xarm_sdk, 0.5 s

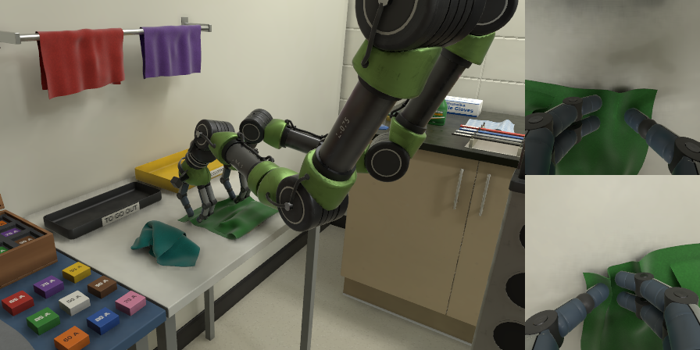R 624 -110 16, 0 0 -100, -100 6 0, 6, tips 0 -12 144, 12 11 146, -12 11 146. L 631 53 24, -2 0 -100, 100 1 -2, 23, tips 0 21 146, 12 -19 147, -12 -19 147. Base. Camera -88 822 549, 52 -77 -37, -83 -56 2
right.set_servo_cartesian([624.5, -109.9, 16.5, -179.7, 0.0, -93.3])
right.set_gripper_position(43)
right.move_thumb(0.0, -12.3, 144.5)
right.move_index(11.5, 11.3, 145.7)
right.move_middle(-11.5, 11.2, 146.0)
left.set_servo_cartesian([630.8, 52.6, 23.5, -178.9, -0.1, 90.7])
left.set_gripper_position(154)
left.move_thumb(0.0, 20.7, 145.7)
left.move_index(11.5, -19.1, 146.8)
left.move_middle(-11.5, -19.5, 146.8)
base.move(0.0, 0.0, 0.0)

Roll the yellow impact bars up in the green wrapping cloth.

right.set_servo_cartesian([624.3, -110.0, 15.2, -179.8, 0.0, -93.3])
right.set_gripper_position(60)
right.move_thumb(0.0, -13.2, 144.7)
right.move_index(11.5, 12.2, 146.1)
right.move_middle(-11.5, 12.5, 146.5)
left.set_servo_cartesian([633.7, 50.5, 25.9, -178.8, -0.1, 90.7])
left.set_gripper_position(219)
left.move_thumb(0.0, 24.1, 145.7)
left.move_index(11.5, -23.0, 146.8)
left.move_middle(-11.5, -22.4, 146.5)
base.move(-0.2, 0.0, 0.0)
